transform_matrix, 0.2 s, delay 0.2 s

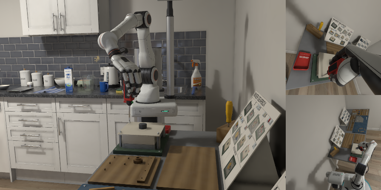R 544 -76 236, -1 -1 -100, 65 76 -1, 36, tips 11 40 175, 31 93 178, 7 100 179, -18 89 173, -38 122 156. Base. Camera 1970 43 471, -98 -4 -17, -4 100 -2
matrix: -0.763 0.646 -0.006 0.544 0.646 0.763 -0.008 -0.076 -0.001 -0.010 -1.000 0.236; gripper: 0.036; thumb: 0.011 0.040 0.175; index: 0.031 0.093 0.178; middle: 0.007 0.100 0.179; ring: -0.018 0.089 0.173; little: -0.038 0.122 0.156
base: 0.000 0.000 0.000

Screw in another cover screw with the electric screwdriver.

matrix: -0.764 0.645 -0.005 0.542 0.645 0.764 -0.009 -0.076 -0.002 -0.010 -1.000 0.224; gripper: 0.020; thumb: 0.024 0.077 0.162; index: 0.029 0.070 0.170; middle: 0.006 0.085 0.174; little: -0.039 0.126 0.155
